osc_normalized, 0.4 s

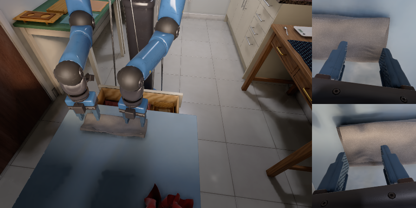R 523 -97 173, -1 0 -100, -12 99 0, 54. L 522 89 174, -2 -1 -100, 11 99 -1, 54. Base. Camera 892 199 727, -65 -5 -76, -11 99 3

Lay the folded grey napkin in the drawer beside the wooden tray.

[-0.018, 0.014, -0.017, -0.003, -0.029, -0.152, -0.16, -0.016, -0.012, -0.017, 0.003, -0.030, 0.166, -0.14, 0.000, 0.000, 0.000]
